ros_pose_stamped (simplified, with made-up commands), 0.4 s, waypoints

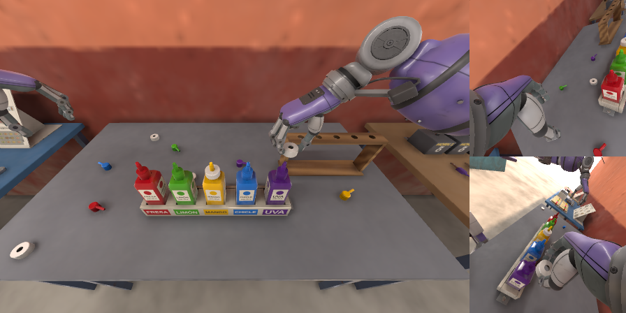R 461 -136 236, 0 0 -100, 0 100 0, 31, tips 15 23 124, 24 69 126, 6 69 125, -10 43 56. L 491 437 287, 0 0 -100, -87 50 0, 65, tips 15 -7 125, 21 -86 126, 4 -87 126, -12 -86 121. Base. Head 0 45. Camera 176 0 488, 71 0 -71, 0 -100 0
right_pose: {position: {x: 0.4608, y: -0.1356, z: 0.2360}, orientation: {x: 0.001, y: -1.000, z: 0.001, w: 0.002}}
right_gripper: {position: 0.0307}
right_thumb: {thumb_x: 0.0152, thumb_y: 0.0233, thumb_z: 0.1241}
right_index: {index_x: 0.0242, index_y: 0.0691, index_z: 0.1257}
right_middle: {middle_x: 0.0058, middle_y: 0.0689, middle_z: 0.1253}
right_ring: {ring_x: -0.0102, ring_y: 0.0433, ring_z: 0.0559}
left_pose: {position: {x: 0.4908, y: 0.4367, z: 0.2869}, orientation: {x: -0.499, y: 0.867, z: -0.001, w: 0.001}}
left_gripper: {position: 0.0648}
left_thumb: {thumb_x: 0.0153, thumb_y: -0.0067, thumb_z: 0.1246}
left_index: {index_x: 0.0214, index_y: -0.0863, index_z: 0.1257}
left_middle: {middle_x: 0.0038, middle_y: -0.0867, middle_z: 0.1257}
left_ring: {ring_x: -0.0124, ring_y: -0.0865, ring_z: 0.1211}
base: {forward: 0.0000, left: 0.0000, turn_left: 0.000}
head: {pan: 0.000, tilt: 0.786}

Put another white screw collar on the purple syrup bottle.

right_pose: {position: {x: 0.4359, y: -0.1229, z: 0.2222}, orientation: {x: 0.000, y: -1.000, z: 0.001, w: -0.002}}
right_gripper: {position: 0.0155}
right_thumb: {thumb_x: 0.0162, thumb_y: 0.0333, thumb_z: 0.1221}
right_index: {index_x: 0.0232, index_y: 0.0639, index_z: 0.1244}
right_middle: {middle_x: 0.0058, middle_y: 0.0649, middle_z: 0.1243}
right_ring: {ring_x: -0.0102, ring_y: 0.0434, ring_z: 0.0559}
left_pose: {position: {x: 0.4908, y: 0.4366, z: 0.2869}, orientation: {x: -0.499, y: 0.867, z: -0.001, w: 0.001}}
left_gripper: {position: 0.0649}
left_index: {index_x: 0.0214, index_y: -0.0870, index_z: 0.1257}
left_middle: {middle_x: 0.0038, middle_y: -0.0872, middle_z: 0.1257}
left_ring: {ring_x: -0.0124, ring_y: -0.0867, ring_z: 0.1212}
base: {forward: 0.0002, left: 0.0000, turn_left: 0.000}
